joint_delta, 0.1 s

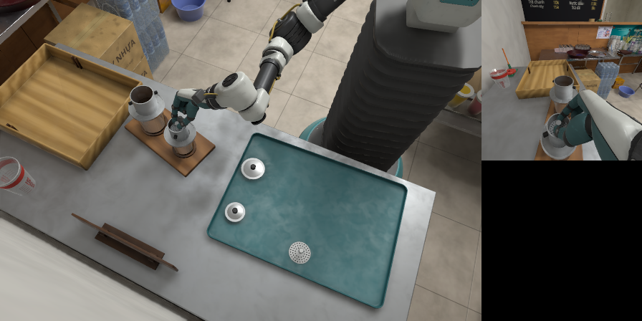R joints 18 41 79 -13 -91 129, 432 -662 161, 44 -40 -80, -63 -78 5, 2, tips 15 35 124, 16 58 126, 7 45 63, -10 43 56, -22 42 50. Torso joints 379. Base. Camera 902 -380 943, -44 -10 -89, -21 98 0

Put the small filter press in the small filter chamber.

R500500500500500500498t500499500i500499500m500500500r500500500l500500500 B500500500
